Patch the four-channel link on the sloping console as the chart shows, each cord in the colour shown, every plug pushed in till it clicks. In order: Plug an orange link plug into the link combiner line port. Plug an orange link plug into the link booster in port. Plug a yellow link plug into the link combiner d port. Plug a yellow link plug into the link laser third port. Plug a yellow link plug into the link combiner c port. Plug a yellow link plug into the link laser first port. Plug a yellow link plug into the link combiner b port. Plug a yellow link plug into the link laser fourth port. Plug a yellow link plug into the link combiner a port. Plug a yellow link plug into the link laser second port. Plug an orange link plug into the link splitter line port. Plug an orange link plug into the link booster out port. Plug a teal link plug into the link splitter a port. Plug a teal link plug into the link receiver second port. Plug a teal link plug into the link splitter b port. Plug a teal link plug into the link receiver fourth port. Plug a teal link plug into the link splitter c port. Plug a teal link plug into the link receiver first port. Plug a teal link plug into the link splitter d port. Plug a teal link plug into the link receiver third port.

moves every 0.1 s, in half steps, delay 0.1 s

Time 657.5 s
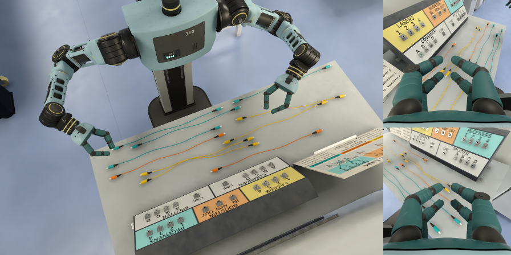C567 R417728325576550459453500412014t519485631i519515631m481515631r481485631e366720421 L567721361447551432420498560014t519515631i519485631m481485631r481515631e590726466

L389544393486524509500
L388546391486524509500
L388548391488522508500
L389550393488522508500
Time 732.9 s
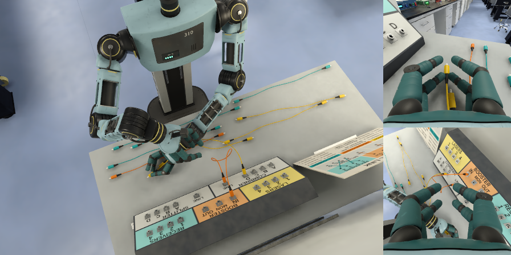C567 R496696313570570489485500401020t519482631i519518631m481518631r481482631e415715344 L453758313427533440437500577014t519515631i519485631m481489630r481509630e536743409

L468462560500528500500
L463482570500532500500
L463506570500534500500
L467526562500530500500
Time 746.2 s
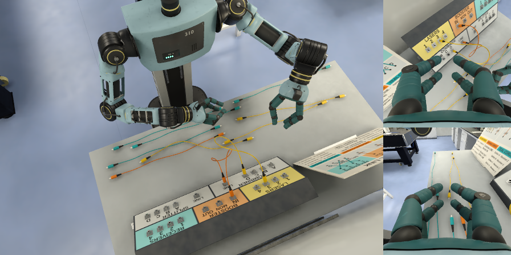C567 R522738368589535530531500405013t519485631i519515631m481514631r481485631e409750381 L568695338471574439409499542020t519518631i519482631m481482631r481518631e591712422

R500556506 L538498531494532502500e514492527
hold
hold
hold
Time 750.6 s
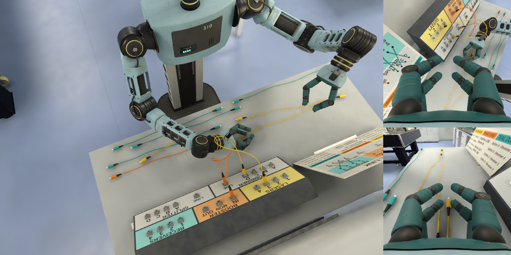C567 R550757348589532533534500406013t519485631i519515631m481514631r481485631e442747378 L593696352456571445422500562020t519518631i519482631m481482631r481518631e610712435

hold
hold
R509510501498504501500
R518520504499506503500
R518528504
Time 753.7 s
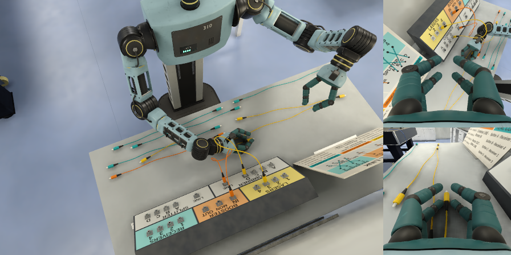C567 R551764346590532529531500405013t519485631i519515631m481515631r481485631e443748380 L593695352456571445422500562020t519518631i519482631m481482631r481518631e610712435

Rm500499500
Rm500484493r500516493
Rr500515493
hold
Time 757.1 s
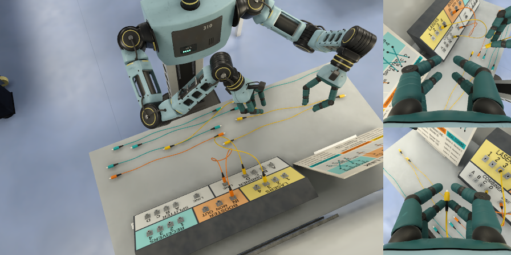C567 R551707353557578475457503410014t519485631i519515631m481509629r481490629e462714353 L593696352456571445422500562020t519518631i519482631m481482631r481518631e610712435

R546604408510584516500
R541614405511580513500
R532616402510572511500
R515614402510562511500
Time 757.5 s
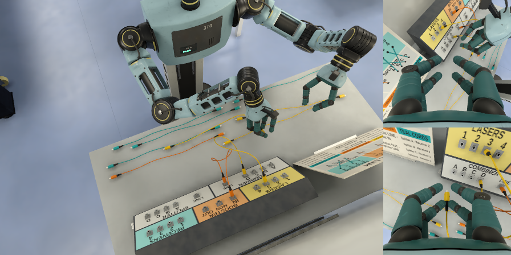C567 R559723337534585459421502439014t519485631i519515631m481509629r481490629e472712357 L593696352456571445422500562020t519518631i519482631m481482631r481518631e610712435

R481594407507546508500
R448572416506532506500e476512491
R430544438503518503500
R432524458
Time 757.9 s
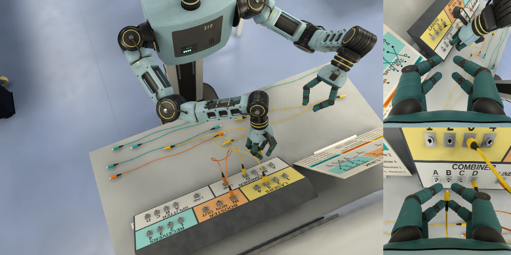C567 R556737322518588456408500461014t519485631i519515631m481509629r481490629e475713359 L593696352456571445422500562020t519518631i519482631m481482631r481518631e610712435

R454510478
hold
hold
hold
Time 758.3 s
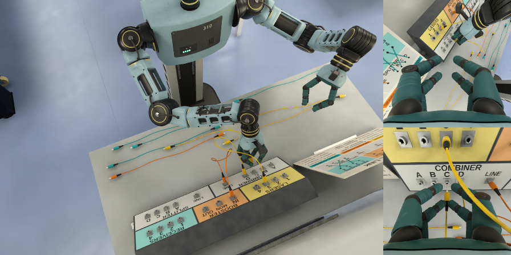C567 R549739318517588456407500463014t519485631i519515631m481509629r481490629e469715357 L592695352456571445422500562020t519518631i519482631m481482631r481518631e610712435

hold
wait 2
R497504497502498499500
R499508492504498499500
R500512487506496498500
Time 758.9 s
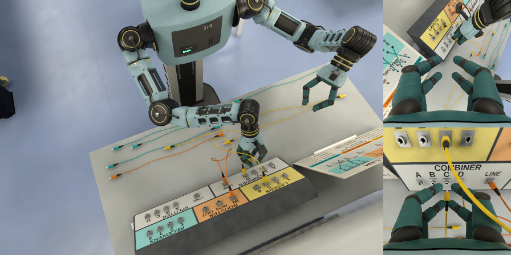C567 R549739318517588457407500463014t519485631i519515631m481509629r481490629e468715357 L593695352456571445422500562020t519518631i519482631m481482631r481518631e610712435

R502512487506496498500
hold
R499504496501498497500
hold
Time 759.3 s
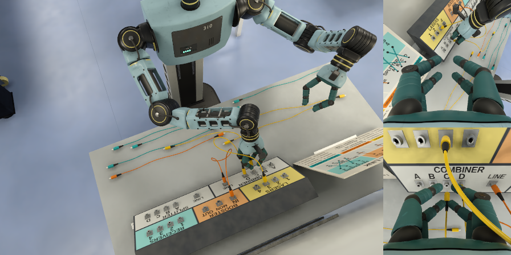C567 R550741316519590460408502461014t519485631i519515631m481509629r481490629e469715357 L593696352456571445422500562020t519518631i519482631m481482631r481518631e610712435

hold
hold
hold
R499502498
R502504493
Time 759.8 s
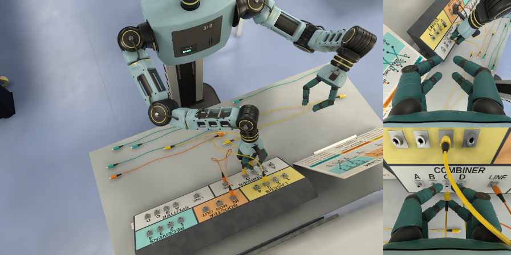C567 R550742316519589460408502461014t519485631i519515631m481509629r481490629e468716357 L593696352456571445422500562020t519518631i519482631m481482631r481518631e610712435

R503508490
R504510488500500500500
R504510488
R504510488
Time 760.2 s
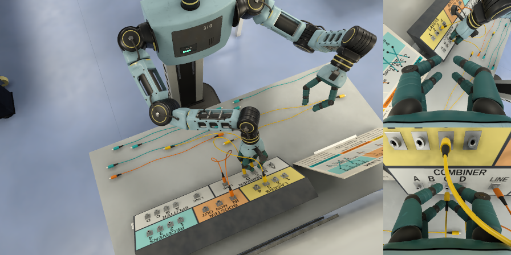C567 R550743314519590460408502461014t519485631i519515631m481509629r481490629e469715357 L593696352456571445422500562020t519518631i519482631m481482631r481518631e610712435

R502512489
R502514487
R503516484
R502518482
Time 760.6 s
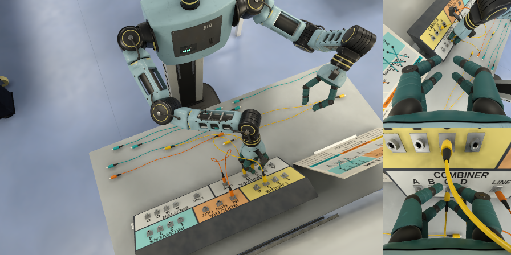C567 R551744313519590460408502461014t519485631i519515631m481508628r481490629e470715358 L593695352456571444422500562020t519518631i519482631m481482631r481518631e610712435

R502518482
R502516482
R502512487
hold
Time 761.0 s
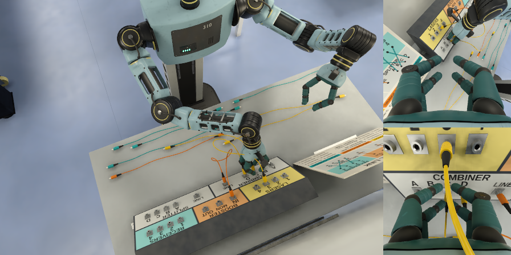C567 R552745312519590460408502461014t519485631i519515631m481508628r481490629e471714358 L592695352456571444422500562020t519518631i519482631m481482631r481518631e610712435

R499506496
R494498502
R493498505
hold
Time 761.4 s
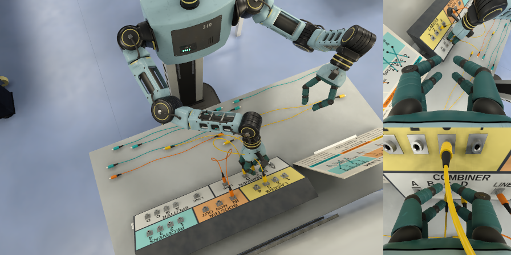C567 R552745312519590461408502461014t519485631i519515631m481508628r481490629e471714358 L592695352456571444422500562020t519518631i519482631m481482631r481518631e610712434

hold
hold
hold
hold
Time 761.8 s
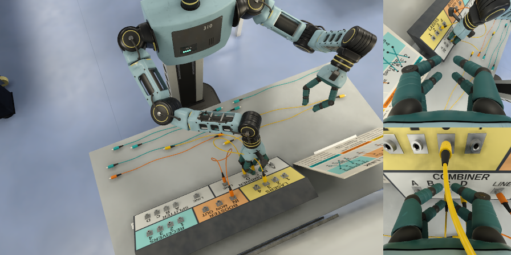C567 R551745312519590460408502461014t519485631i519515631m481508628r481490629e470715358 L593696352456571445422500562020t519518631i519482631m481482631r481518631e610712435

Rm500496498r500505498 Lt500497499i500504499m500503499r500497499
R496498501m500500499r500499500 Lt500490496i500513495m500513495r500487495
Rt500498500i500502500m500502500r500498500 Lt500496499i500505499m500505499r500495499
Ri500503500m500502500r500498500 Lt500491497i500513495m500514495r500487495
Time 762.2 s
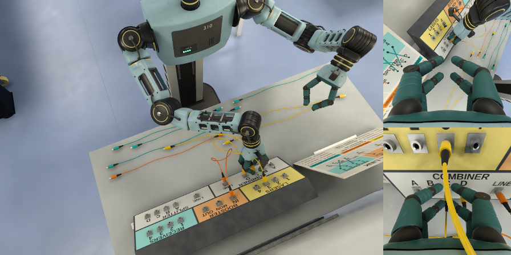C567 R551745312519590460408502461014t519485631i519515631m481509628r481488629e470715358 L593695352456571445422500562008t519513629i519489629m481488629r481511629e610712435

Rt500498500 Lt500500501i500500501m500500501r500500501
Lt500504502i500494503m500494503r500506503
R496486508
R492462520
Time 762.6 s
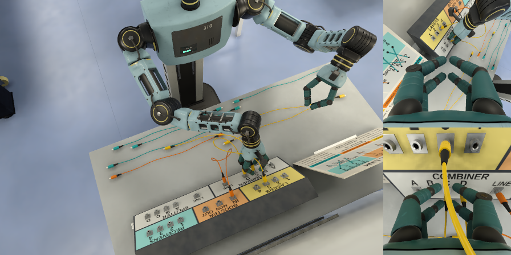C567 R551745312519590460408502461018t519483631i519517631m481511628r481487629e470715358 L593695352456571445422500562004t519511630i519491629m481491629r481509629e610712435

R504438541m500502501r500499500
R534422567m500504502r500497501e538464506
R555412591497494499500m500505502r500496501
R559404611493486498500m500505501
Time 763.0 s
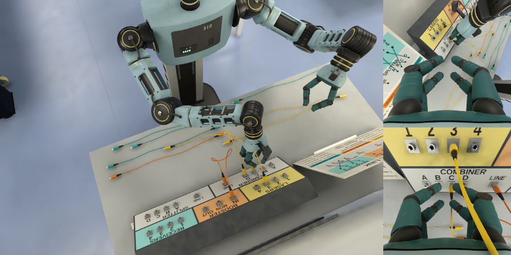C567 R554735319520589460408503461019t519482631i519518631m481513630r481485630e471713357 L592695352456571445422500562014t519515631i519485631m481485631r481515631e610712435

R537396618487472494500m500504501 L488502502
R503386618483460489500 L466508501499504503500
R470378603482446485500r500499501 L433518502498508505500
R447370578482436485500e452484466 L397530502494514508500
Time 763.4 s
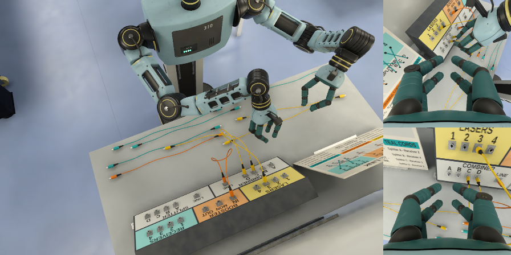C567 R560718337530585457415503447019t519482631i519518631m481517631r481483630e477709359 L590696352455570445422500563014t519515631i519485631m481485631r481515631e610712435

R421384536485432486500e414474447 L368538503493518511500
R393410484487430487500e375492444 L349546504491520511500
R370440441489432487500e351512454 L339550505492522513500
R354464415492436488500 L334550504490524514500
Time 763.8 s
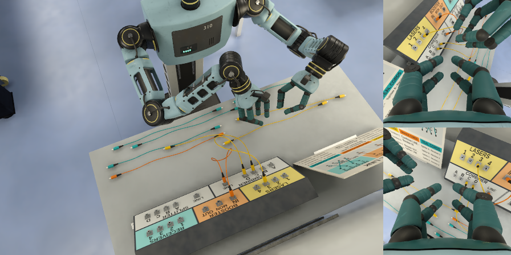C567 R548701342551578465441503419019t519482631i519518631m481518631r481482631e465707352 L570703352446566447428498570014t519515631i519485631m481485631r481515631e607720435

R351476406492440488500 L332550505490524514500
R355482404492444488500 L332550505491524516500
R373484415492450490500 L333552507491524516500
R400488431493462492500 L335554506491524516500
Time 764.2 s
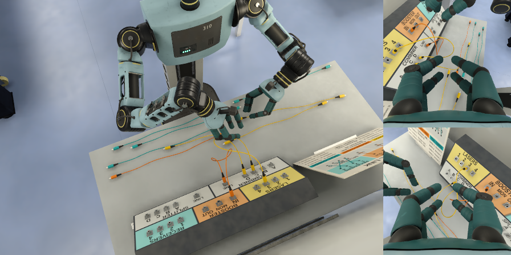C567 R525697328565573482471502404019t519482631i519518631m481518631r481482631e441712349 L543711352435559451438497579014t519515631i519485631m481485631r481515631e599729433

R431492454494474494500 L337558506490524514500
R462494475497486497500 L339560505490524514500
L341564504490522514500
L342570502491522516500
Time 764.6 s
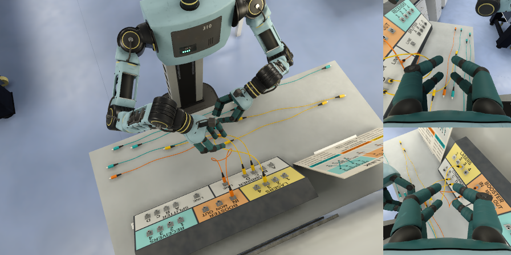C567 R514696320570571490485500401019t519482631i519518631m481518631r481482631e431713350 L516721353425551458449496586014t519515631i519485631m481485631r481515631e589738430

L344578501491524516500
L348586500490524514500
L353594498490524514500
L358602494490524514500
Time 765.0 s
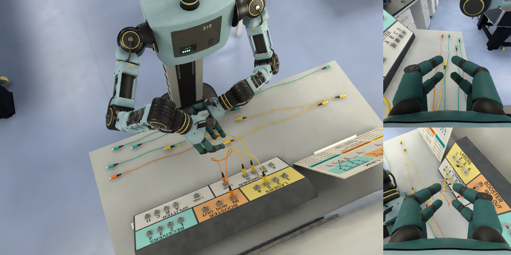C567 R514695320570571490486500401019t519482631i519518631m481518631r481482631e430713350 L491733353416542466462497592014t519515631i519485631m481485631r481515631e576744428

L376606479490522514500
L403606459491518511500
L441594446493512509500
L478572442
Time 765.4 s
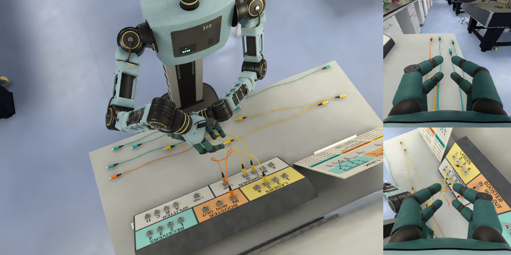C567 R514695320570571490486500401019t519482631i519518631m481518631r481482631e430713350 L473747350410535475473498596014t519515631i519485631m481485631r481515631e563748425

L501546453
L509524471
hold
hold
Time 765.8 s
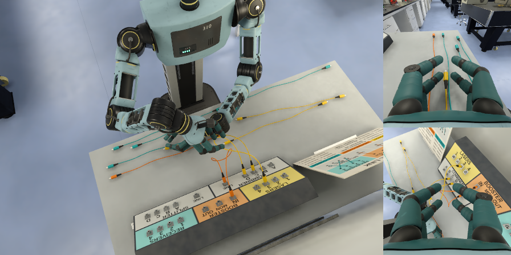C567 R514695320570571490486500401019t519482631i519518631m481518631r481482631e430713350 L470757341408532477476500597014t519515631i519485631m481485631r481515631e557746421

hold
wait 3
R504500505 L503498503
L505498502
R504500505
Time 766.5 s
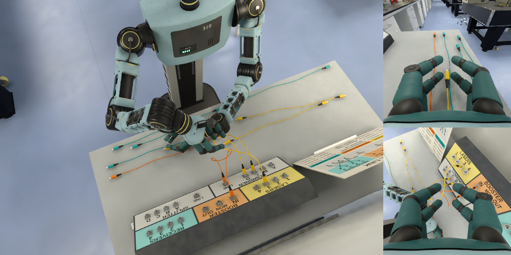C567 R514695320570571490486500401019t519482631i519518631m481518631r481482631e430713350 L470757341408533476475500597014t519515631i519485631m481485631r481515631e557746421

hold
hold
hold
L499512503
L498526501500498500500
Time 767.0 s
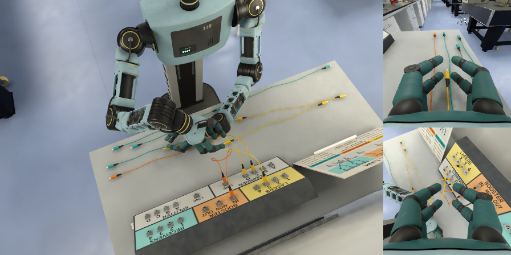C567 R514696320570571490486500401019t519482631i519518631m481518631r481482631e430713350 L471757341408533476475500597014t519515631i519485631m481485631r481515631e557746421

L498532501
L499530503
L501524502
L501518502
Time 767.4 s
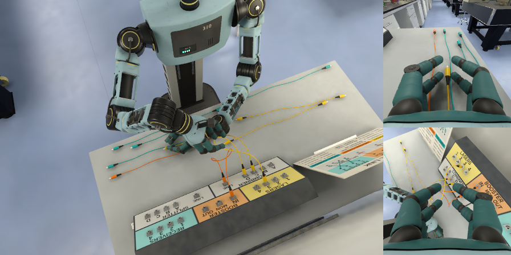C567 R514696320570571490486500401019t519482631i519518631m481518631r481482631e430713350 L470761341409533476474500597014t519515631i519485631m481485631r481515631e556747422

L501512502
hold
hold
hold
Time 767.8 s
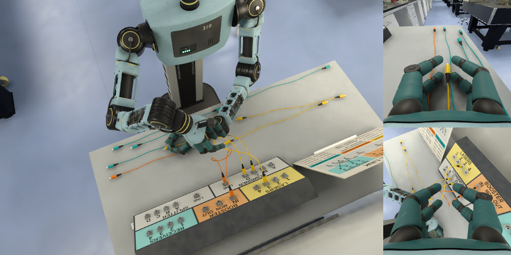C567 R514696320570571490486500401019t519482631i519518631m481518631r481482631e430713350 L470764341409532476474500597014t519515631i519485631m481485631r481515631e555747422

Lm500509499r500492499
Lm500516494r500484494
Lm500515494r500485494
Lm499508496r499491496
